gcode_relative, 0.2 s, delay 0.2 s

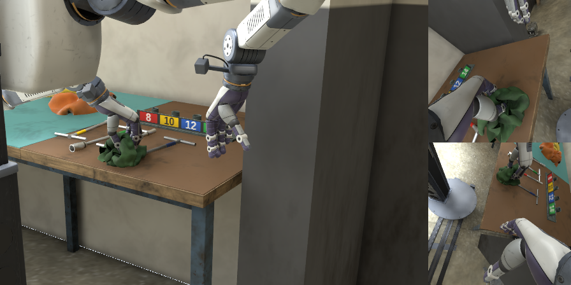R 286 -328 102, -13 -37 -92, 35 85 -39, 96, tips 15 -12 123, 21 106 124, 4 106 125, -13 107 122, -28 104 102. L 317 -14 35, 0 -1 -100, -74 68 0, 3, tips 18 -41 123, 21 -60 126, 4 -60 125, -13 -54 122, -28 -55 109. Camera -650 -815 439, 83 47 -29, 50 -87 3

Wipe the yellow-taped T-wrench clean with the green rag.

T1 G91 G1 X-0.1 Y0.0 Z0.0
T2 G91 G1 X-3.4 Y0.6 Z0.6 A0.0 B0.0 C0.0 S0.0
